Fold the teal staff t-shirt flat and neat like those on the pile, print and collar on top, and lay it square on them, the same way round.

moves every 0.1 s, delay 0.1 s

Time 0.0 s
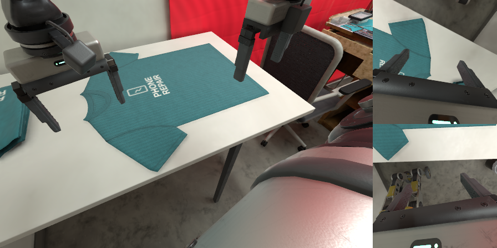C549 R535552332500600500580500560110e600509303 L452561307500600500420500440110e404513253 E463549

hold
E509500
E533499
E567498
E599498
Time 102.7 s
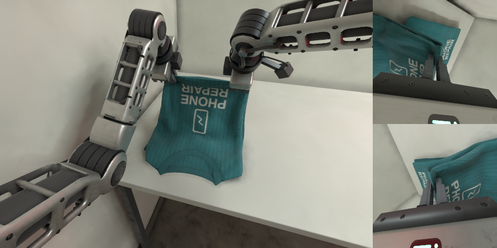C538 R535559369517577562479564426008e573501283 L487559383517577562520436574008e455568302 E510538

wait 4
B503500500
B514500500
B528500501
B541500501
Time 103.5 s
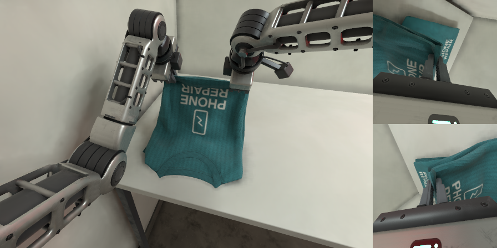C537 R535559369517576562479565426008e573501282 L487559383517576562520435574008e455568302 E510538

B551500501
B558500502
B560500502
B559500502
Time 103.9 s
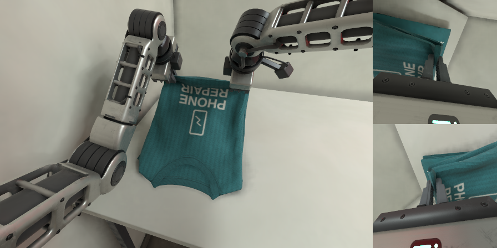C538 R535559369517577562479564426008e572501279 L487559383517577562520436574008e455568299 E510538

B555500501
B547500501
B536500501
B523500501
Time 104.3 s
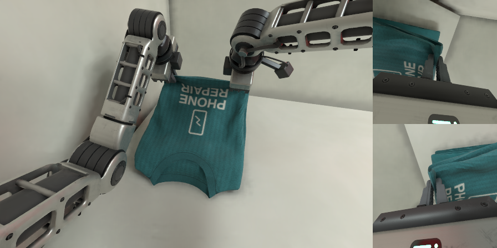C538 R535560369517577562479564426008e572501280 L487560382517577562520436574008e455568300 E510538

B510500500
hold
hold
hold
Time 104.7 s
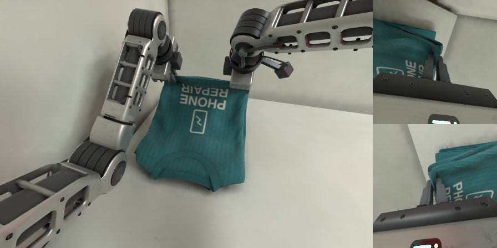C538 R535559369517577562479564426008e573501283 L487559383517577562520436574008e455568303 E510538

hold
hold
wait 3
R500501501 L500501501
R501502502 L501502502
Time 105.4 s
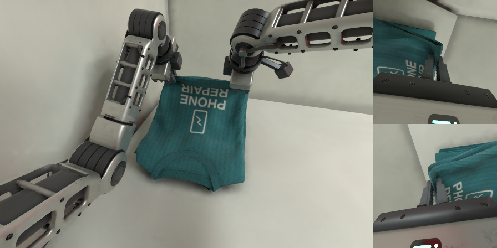C538 R535559369517577562479564426008e573501283 L487559383517577562520436574008e455568303 E510538

R501505504 L501504504
R502507506 L502506506
R502510508 L502510508
R503511509499500500500 L503512509500500500500
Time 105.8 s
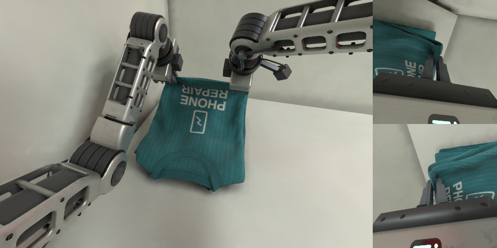C538 R535561371517577562479564426008e572503284 L487561384517577562520436574008e455568303 E510538

R504513511 L503513511499500500500
R503514512 L503514512
R503516511 L503515512
R503515511499500500500 L503515511
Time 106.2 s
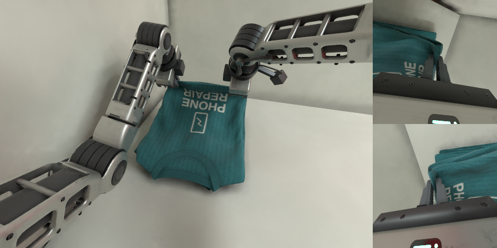C538 R537567375517577561479563425008e570508286 L488567389517577561521437575008e456568303 E510538

R504515511 L503515511499500500500
R503516511 L503515511
R503516511500500500500 L503515511
R503516511 L503516511
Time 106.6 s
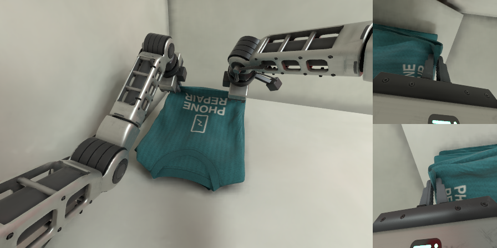C538 R538574380517578560479562425008e568514289 L490574394517578560521438575008e456567303 E510538

R503516510499500500500 L503516510
R503516510 L503516510499499500500
R503516510 L503516510
R503517509 L503516510499500500500
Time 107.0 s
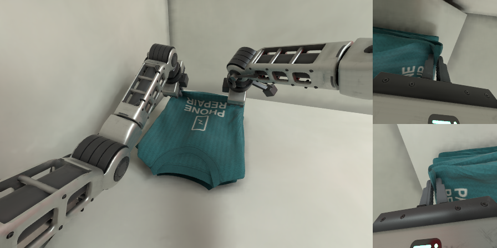C538 R539581385517579559479562424008e565521291 L491581399517579560521438576008e457565304 E510538

R503516509499500500500 L502515509
R502514508 L502514508
R501511506 L501512506
R501509505500500501500 L501509504499500500500
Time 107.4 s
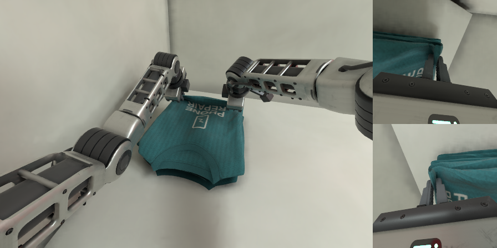C538 R541588389517580558479561423008e560528293 L492588403517579559521439576008e459562305 E510538

R501506503 L501506503
R501504502 L501504503
hold
hold
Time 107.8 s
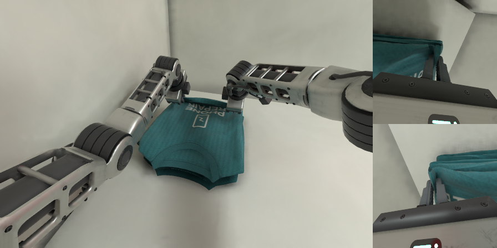C538 R541591390516580558478560423008e559531293 L493591404517580558522440577008e459560306 E510538

hold
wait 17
R500499500499500500513 L500499500500500500514
R500497500 L500496500
R500497501 L500497501
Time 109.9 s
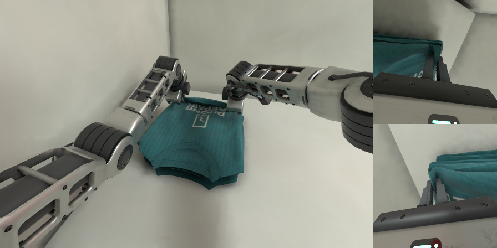C538 R541590390516580558478560423020e558531293 L493590404517580558522440577020e459560306 E510538

R500498501 L500498501
R500498501501500499500 L500498501501500500500
R500498502502500499500 L501498502502500500500
R501499504503500499500 L501499504503500499500
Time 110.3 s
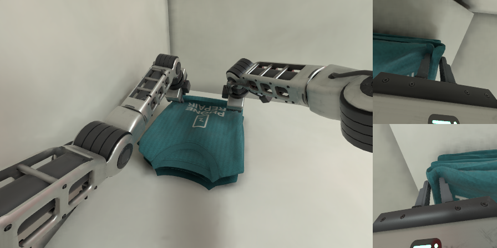C538 R541589391516580558479560423021e558530293 L493589404517580558522439576022e459559306 E510538

R502499506504500499500 L502499506504500499500
R502499509505500499500 L502499509505500499500
R503499510506500499500 L503499510505500499500
R504500511506500498500 L503499511506500498500
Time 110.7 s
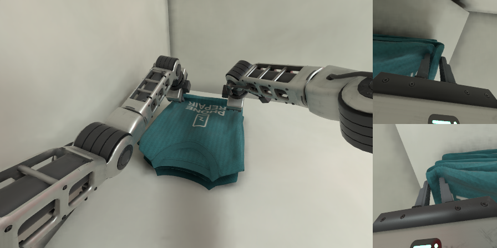C538 R542589393517576563479565427021e557531293 L493589407518576563521435573022e459560306 E510538

R504500511506500498500 L504500511506500498500
R503499511506500498500 L503500510506500498500
R503499510505500499500 L503498510505500499500
R502497507503500499500 L502497507503500499500
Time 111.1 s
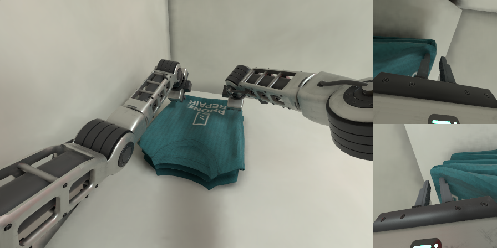C538 R543588398520570569481572433021e555534293 L495588411520570569519428567022e460558306 E510538

R501494504502500499500 L502494504502500499500
R500491502 L500492502
R500488501 L500488501
R500488500 L500488500
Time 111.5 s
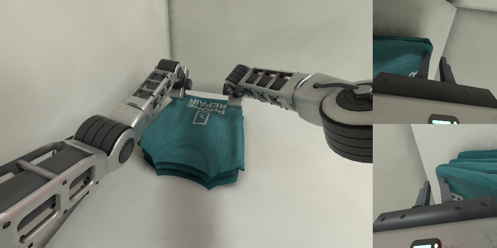C538 R544586400520567571482574435021e554534293 L495586414520567571518426565022e461556307 E510538

R500489500 L500489500
R500490499 L500490499
R500490498 L499490498
R500491497 L499491497
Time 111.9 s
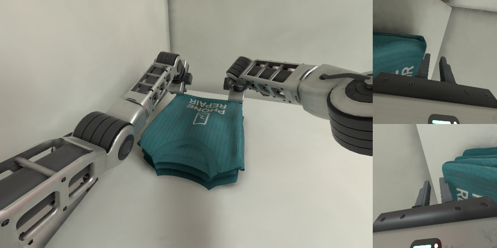C538 R544581400520567571482574435021e555531293 L495581413520567571518426565022e460555307 E510538

R499491496 L499491496
R498491495499500501500 L499491495499500501500
R499491495 L498491495
R498490495499500500500 L498491495
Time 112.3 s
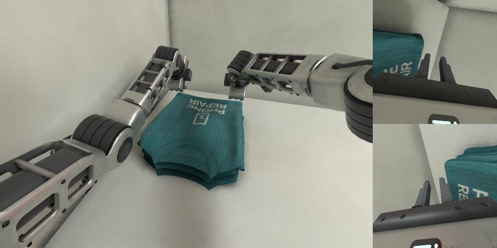C538 R543577398520568571482574435021e558526293 L495577412520568571518426565022e460556307 E510538

R498491494499500500500 L498492494499500500500
R498492494499500500500 L498492494498500500500
R499494494498500500500 L498494494
R498496496 L499496496
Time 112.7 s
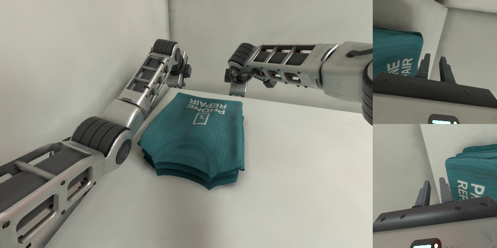C538 R542573396520568570482573434021e560522292 L494573409520569570519427566022e459557307 E510538

R499498497 L499498498
hold
hold
hold
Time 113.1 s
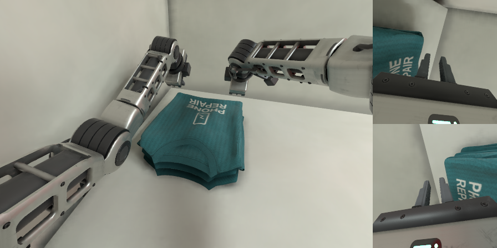C538 R542572394520569569482572433021e561521292 L494572408520569570519428566022e458558306 E510538

R500498499500500501540 L500498498499500500540
R499495497500500501540 L500495497500500500540
R499490495500500500540 L499490495500500500540
R498487493500500500540 L498488493500500500540
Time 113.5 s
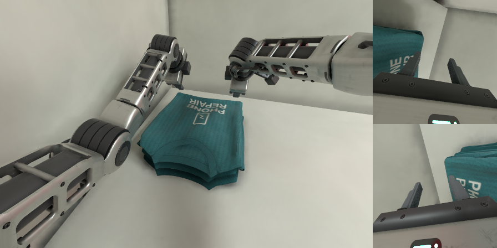C538 R542570393519570569481572433073e562520292 L494570407520569569519428567065e458558306 E510538

R498484491500500500537 L498484491500500500536
R498481489 L498482489
R498480489e505480493 L498480488
R497481489e504481493 L498480488
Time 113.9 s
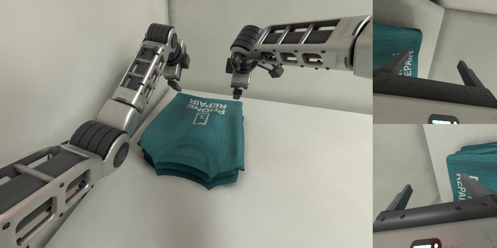C538 R541563389519569569481572433110e565513290 L493563403520569569519428567110e457559306 E510538

R498481489 L497480489
R498481489 L497481490e502498500
R497483490 L498483491
R498485492 L499486492
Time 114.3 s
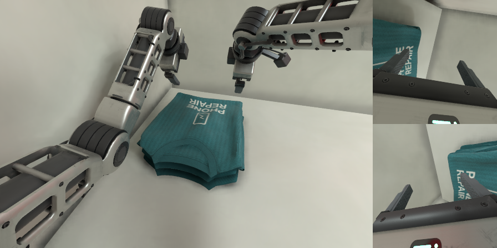C538 R540554384519569569481572433110e567506287 L492554398520569569519428567110e457559306 E510538

R499490494 L499490494
R499494496 L499494497
L499497499
hold
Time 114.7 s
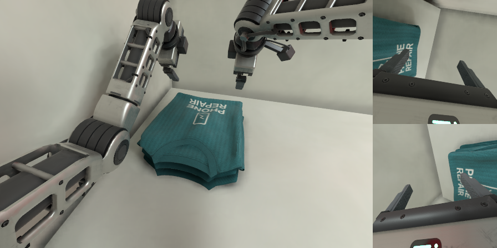C538 R539551382519569569481572433110e569502285 L491550396520569569519428567110e458558307 E510538

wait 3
B497500500
B490500500
B481500500
B471500500
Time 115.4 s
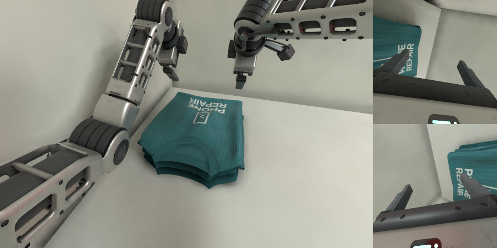C538 R539551382519570569481572433110e569502284 L491551396520570569519428567110e457558306 E510538

B461500500
B453500500
B446500499
B441500499
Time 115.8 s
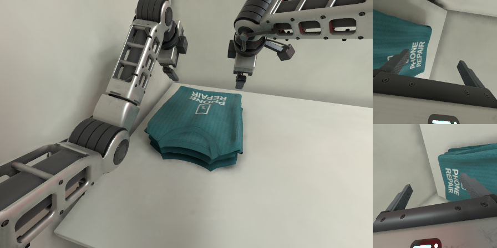C538 R539551382519570569481572433110e569502285 L491551396520569569519428567110e457558306 E510538

B436500500
B434500500
B433500500
B434500500
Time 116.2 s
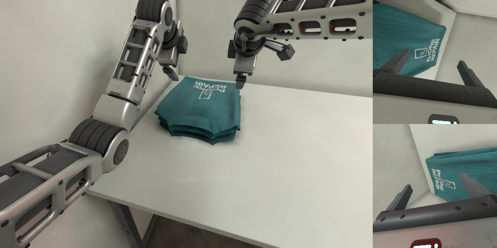C538 R539551382519569569481572433110e569502285 L491551396520569569519428567110e457558307 E510538

B435500500
B439500499
B444500499
B451500500
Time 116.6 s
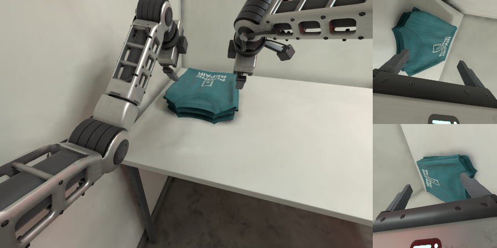C538 R539550382519569569481572433110e569502285 L491550396520569569519428567110e458558307 E510538

B458500500
B467500500
B476500500
B486500500
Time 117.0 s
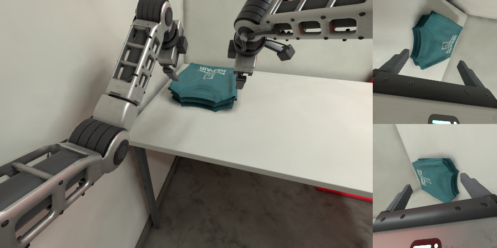C538 R539550382519569569481572433110e569502285 L491550396520569569519428567110e458558307 E510538

hold
hold
B500500500
hold
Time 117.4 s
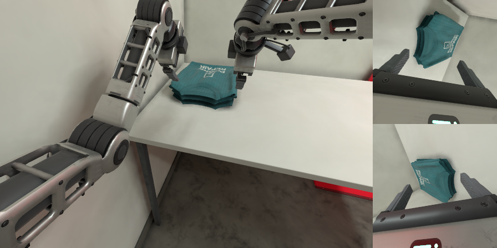C538 R539551382519569569481572433110e569502285 L491551396520569569519428567110e457558307 E510538

hold
hold
hold
hold
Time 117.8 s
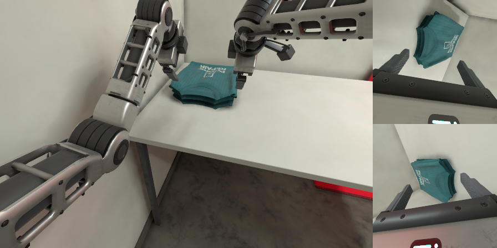C538 R539551382519570569481572433110e569502285 L491551396520569569519428567110e457558307 E510538

hold
hold
hold
hold
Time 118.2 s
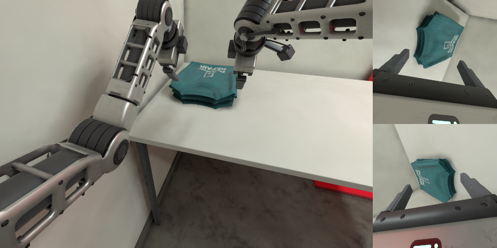C538 R539551382519570569481572433110e569502285 L491551396520569569519428567110e457558307 E510538

hold
hold
hold
hold
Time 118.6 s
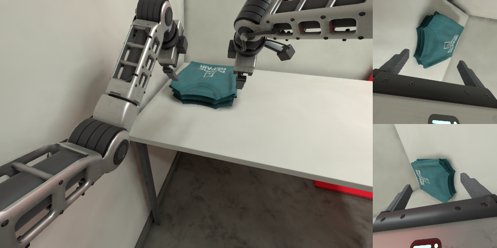C538 R539551382519569569481572433110e569502285 L491551396520569569519428567110e457558307 E510538

done
